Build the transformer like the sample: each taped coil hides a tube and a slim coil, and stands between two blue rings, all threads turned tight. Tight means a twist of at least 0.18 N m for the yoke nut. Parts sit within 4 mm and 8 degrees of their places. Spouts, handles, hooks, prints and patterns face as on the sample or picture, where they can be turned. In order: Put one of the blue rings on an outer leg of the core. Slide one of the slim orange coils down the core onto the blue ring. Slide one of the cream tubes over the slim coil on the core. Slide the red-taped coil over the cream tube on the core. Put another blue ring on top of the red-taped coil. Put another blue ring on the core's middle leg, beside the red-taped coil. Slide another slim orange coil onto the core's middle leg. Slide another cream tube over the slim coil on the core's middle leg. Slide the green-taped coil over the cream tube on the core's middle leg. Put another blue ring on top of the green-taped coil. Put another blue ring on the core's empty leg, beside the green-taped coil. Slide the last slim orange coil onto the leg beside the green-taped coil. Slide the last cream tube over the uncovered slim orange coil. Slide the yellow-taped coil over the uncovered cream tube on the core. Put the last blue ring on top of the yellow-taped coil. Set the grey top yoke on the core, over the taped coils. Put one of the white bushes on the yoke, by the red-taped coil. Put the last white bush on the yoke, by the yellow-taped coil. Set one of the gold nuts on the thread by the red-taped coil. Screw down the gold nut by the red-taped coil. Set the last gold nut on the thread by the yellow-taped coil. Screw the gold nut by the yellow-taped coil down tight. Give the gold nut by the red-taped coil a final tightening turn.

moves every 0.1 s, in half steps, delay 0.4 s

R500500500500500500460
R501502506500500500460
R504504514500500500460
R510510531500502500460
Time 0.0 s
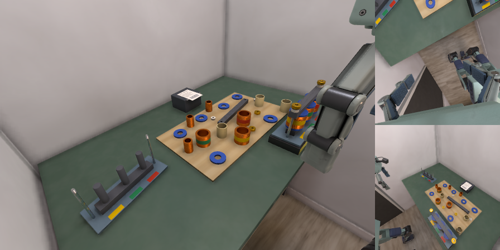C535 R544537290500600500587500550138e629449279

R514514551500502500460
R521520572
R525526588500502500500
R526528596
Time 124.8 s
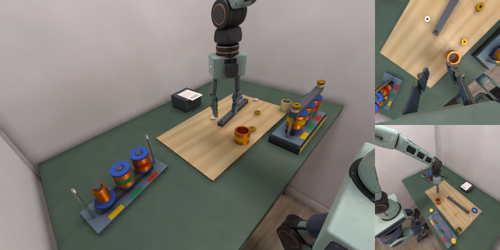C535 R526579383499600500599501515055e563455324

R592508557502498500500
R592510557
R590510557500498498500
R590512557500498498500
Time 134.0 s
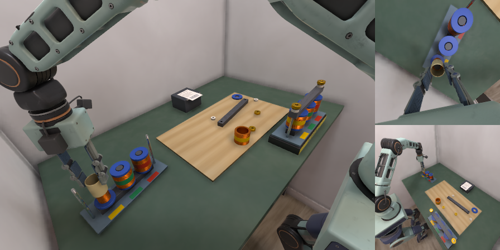C535 R429587322500600500600500509041e511488311

hold
hold
hold
R500500500500500500510
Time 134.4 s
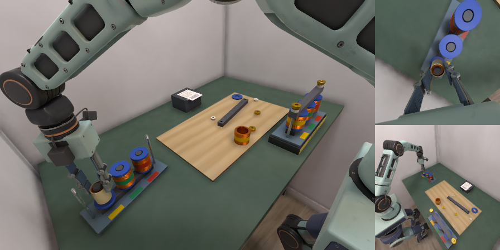C535 R429594322500600500600500509041e510491311

hold
hold
hold
R500494500
R500484500
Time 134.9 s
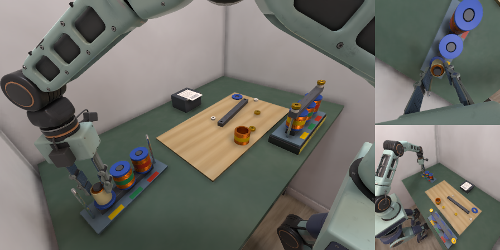C535 R429594322500600500600500509042e509491311

R502466502
R504444503
R520430512
R543424523
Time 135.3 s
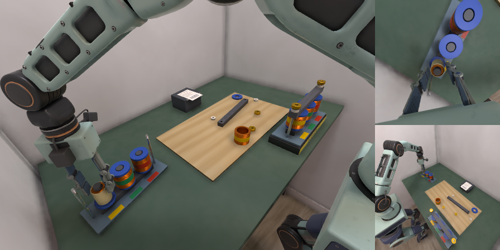C535 R429594322500600500600500509051e510491311

R567442536500500500521
R586472546
R595498553
R597510555
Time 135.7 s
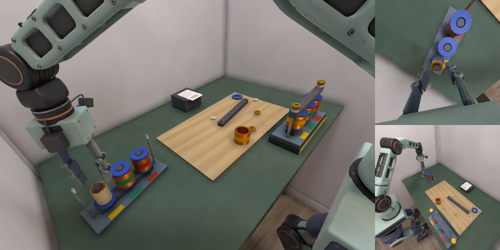C535 R431583324500600500600500509051e514485311

R597512553
R597512553
R597512555
R595514555
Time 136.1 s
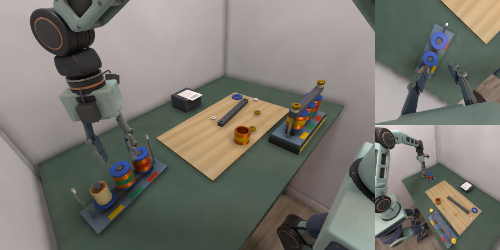C535 R449575333499600500600501509070e528471314

R595514553
R597514553
R597512555
R595512553
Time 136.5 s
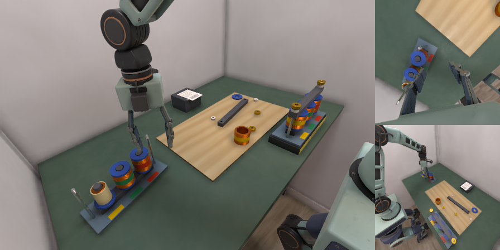C535 R470578345499600500600501509072e540462317

R595514553
R597514553
R597512553
R597512553
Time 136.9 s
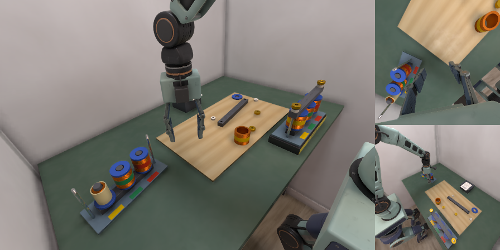C535 R492581357499600500600501509072e551458319

R597514555
R595516553
R586522548
R571528538
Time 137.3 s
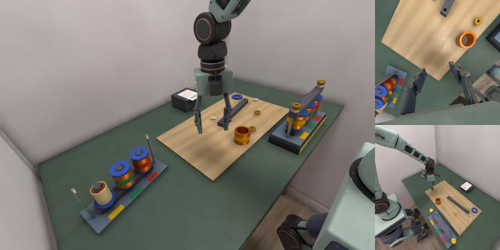C535 R513584368499600500600501509072e559455322

R547528524
R522526511
R504518503
hold
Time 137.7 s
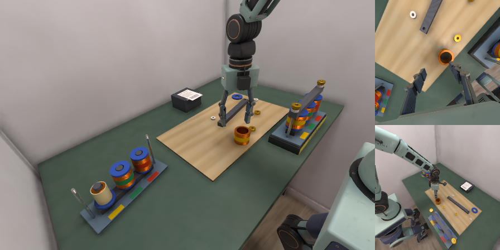C535 R534588379499600500600501509072e565456326

R498502500
hold
hold
hold
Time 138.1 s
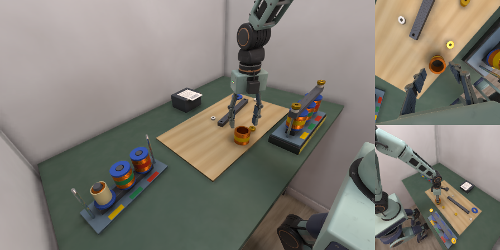C535 R540594383499600500600501509072e565457331

R500506500
R500516500e500506514
R500530498e497512523
R500536498
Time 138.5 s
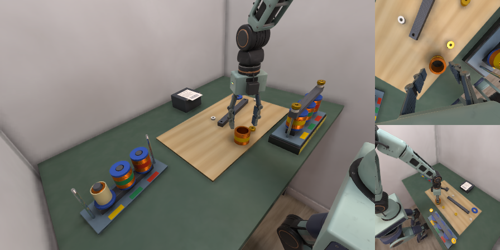C535 R540594383500600500600500509072e564458331

R500530500
R502520500
hold
R500502500
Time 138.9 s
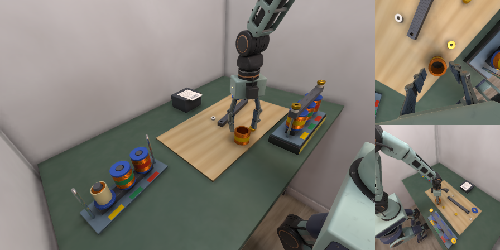C535 R540599383500600500600500509072e564459334

hold
R500500500500502500478
hold
hold
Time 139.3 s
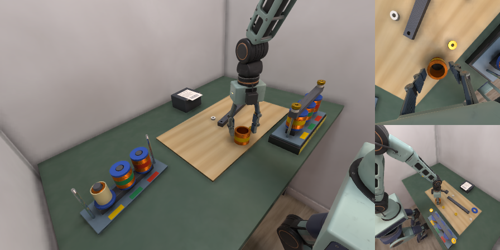C535 R540602383500600500600500509072e563461337

hold
hold
hold
R500496500
R500486500
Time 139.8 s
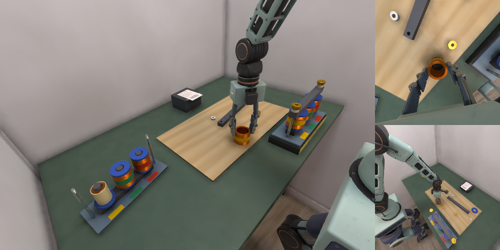C535 R540602383500600500600500508058e562461337

R498468500
R496448499
R487428494
R472414485
R450422474
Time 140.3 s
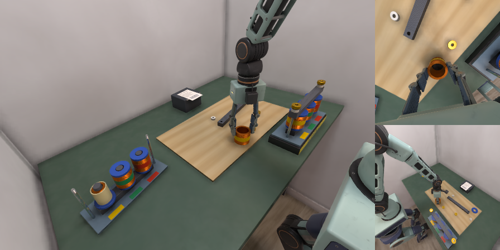C535 R540601383500600500600500508058e563460336

R431442462
R418464456
R409480451500502500500
R409490449
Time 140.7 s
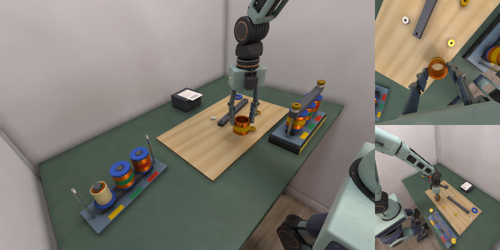C535 R537587381500600500600500508058e567455326

R407492449
R407490449
R409490451498502502500
R409492449
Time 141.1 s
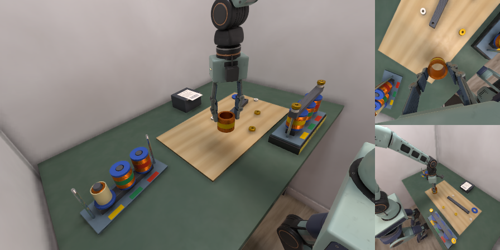C535 R520578372500600500600499507058e564453319

R407492449
R409492451500502500500
R409490449
R409492451
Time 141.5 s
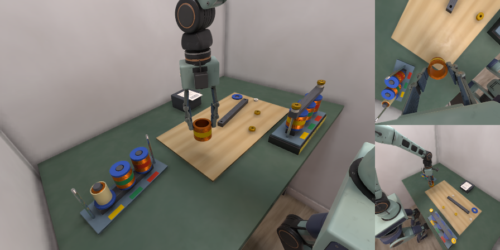C535 R500576361500600500600500506058e557455318

R409490451
R409492451500502502500
R409492451
R407492449
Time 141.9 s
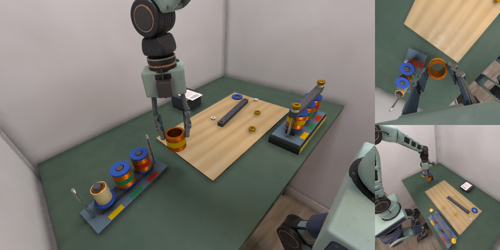C535 R479575349501600500600499505058e546459318

R409492449500502502500
R409492449
R412496452
R422506459
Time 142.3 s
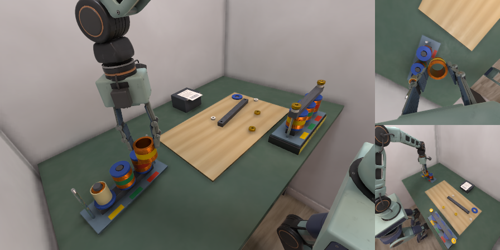C535 R459573338501600500600499504058e534466316

R440518467
R459522479
R483522492500502502500
R498514500
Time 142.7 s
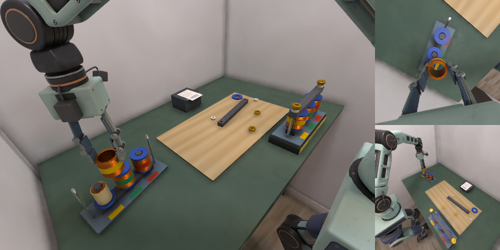C535 R439572327501600500600499503058e521477312

R502504502
hold
hold
hold
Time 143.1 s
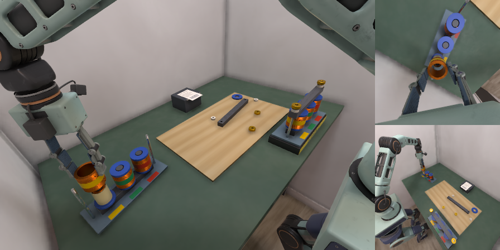C535 R429577322500600500600500502058e513485310

R500504500
R500510500
R500516500
R500518502
R502518502
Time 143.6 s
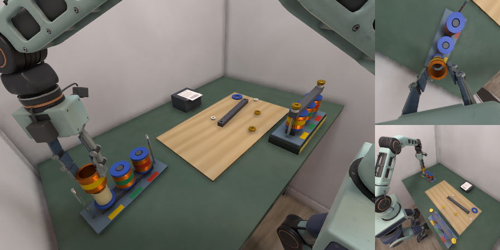C535 R429578322500600500600500502058e513485311

R502518500
R500526500
R500536500
R500540500
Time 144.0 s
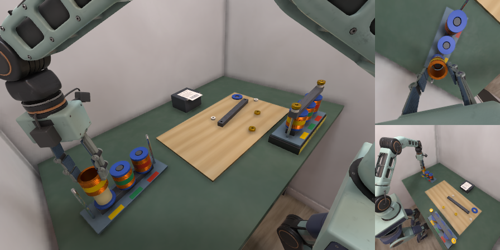C535 R429581322500600500600500502058e512486311

R500536500
R500524500
R502514500
hold
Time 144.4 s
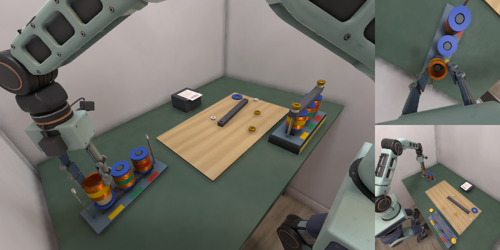C535 R429588323500600500600500502058e511488311

hold
R500500500500500500511
hold
hold
